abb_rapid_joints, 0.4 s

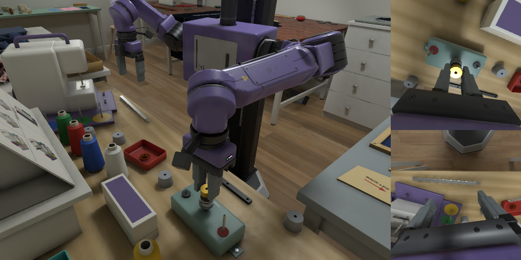R joints 152 51 49 126 -25 -98 87, 378 -191 163, 0 0 -100, 0 100 0, 94. L joints 117 41 57 66 -34 -103 -133, 613 343 107, 0 0 -100, -5 -100 0, 27. Torso joints 563. Base. Camera 932 574 498, -65 -54 -53, -64 77 1
T_ROB_R: MoveAbsJ [152.2,51.5,48.6,125.6,-25.0,-97.7,87.4], vmax, fine, tool0;
T_ROB_R: g_MoveTo 94.0;
T_ROB_L: MoveAbsJ [116.9,41.2,56.6,65.7,-33.6,-102.9,-133.2], vmax, fine, tool0;
T_ROB_L: g_MoveTo 26.8;
Set_torso [563.5];
Set_base [0.0,0.0,0.0];

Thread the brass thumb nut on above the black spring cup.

T_ROB_R: MoveAbsJ [152.2,51.5,48.6,125.6,-25.0,-97.8,87.4], vmax, fine, tool0;
T_ROB_L: MoveAbsJ [117.2,41.1,56.1,65.9,-33.4,-102.6,-131.4], vmax, fine, tool0;
T_ROB_L: g_MoveTo 41.8;
Set_base [-0.3,0.0,0.0];
